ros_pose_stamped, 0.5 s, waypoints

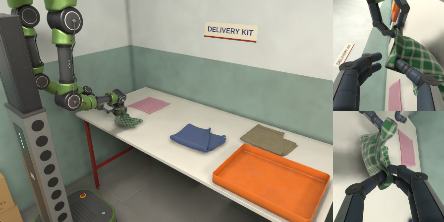R 453 -91 936, 67 48 -57, 64 0 77, 0, tips 0 -11 145, 12 6 145, -12 4 146. L 457 19 948, 47 -88 -8, -17 0 -99, 27, tips 0 23 145, 12 -21 147, -12 -21 147. Base. Camera -529 -1392 1704, 67 61 -43, 67 -75 -2
right_pose: {position: {x: 0.4534, y: -0.0910, z: 0.9365}, orientation: {x: 0.547, y: 0.696, z: 0.446, w: 0.132}}
right_gripper: {position: 0.0000}
right_thumb: {thumb_x: 0.0000, thumb_y: -0.0109, thumb_z: 0.1446}
right_index: {index_x: 0.0115, index_y: 0.0055, index_z: 0.1448}
right_middle: {middle_x: -0.0115, middle_y: 0.0043, middle_z: 0.1464}
left_pose: {position: {x: 0.4575, y: 0.0194, z: 0.9485}, orientation: {x: -0.231, y: 0.699, z: -0.668, w: 0.112}}
left_gripper: {position: 0.0267}
left_thumb: {thumb_x: 0.0000, thumb_y: 0.0227, thumb_z: 0.1453}
left_index: {index_x: 0.0115, index_y: -0.0211, index_z: 0.1466}
left_middle: {middle_x: -0.0115, middle_y: -0.0212, middle_z: 0.1466}
base: {forward: 0.0000, left: 0.0000, turn_left: 0.000}

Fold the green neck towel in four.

right_pose: {position: {x: 0.4533, y: -0.0910, z: 0.9366}, orientation: {x: 0.547, y: 0.696, z: 0.447, w: 0.132}}
right_thumb: {thumb_x: 0.0000, thumb_y: 0.0148, thumb_z: 0.1299}
right_index: {index_x: 0.0115, index_y: -0.0111, index_z: 0.1360}
right_middle: {middle_x: -0.0115, middle_y: -0.0161, middle_z: 0.1355}
left_pose: {position: {x: 0.4623, y: 0.0196, z: 0.9474}, orientation: {x: -0.284, y: 0.704, z: -0.649, w: 0.056}}
left_gripper: {position: 0.0555}
left_thumb: {thumb_x: 0.0000, thumb_y: 0.0367, thumb_z: 0.1453}
left_index: {index_x: 0.0115, index_y: -0.0361, index_z: 0.1466}
left_middle: {middle_x: -0.0115, middle_y: -0.0362, middle_z: 0.1466}
base: {forward: 0.0001, left: 0.0000, turn_left: 0.000}
